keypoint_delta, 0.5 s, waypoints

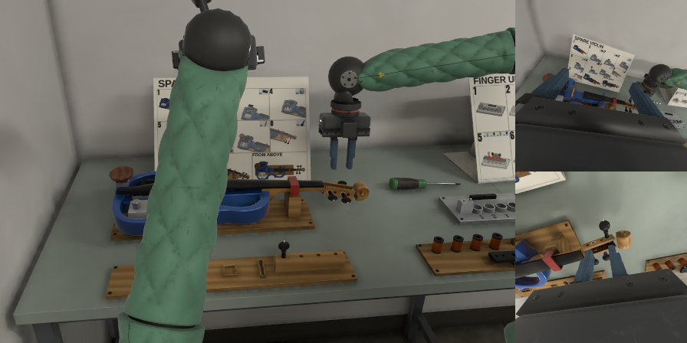R 207 522 1012, 0 99 -14, 100 1 9, 27. L -63 219 797, -7 36 93, 99 -6 9, 110. Base. Camera 1503, 1 47 88, 100 -1 0

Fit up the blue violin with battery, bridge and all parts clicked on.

R431496269486477638486477639 L499501501500500499500500499 B500500500
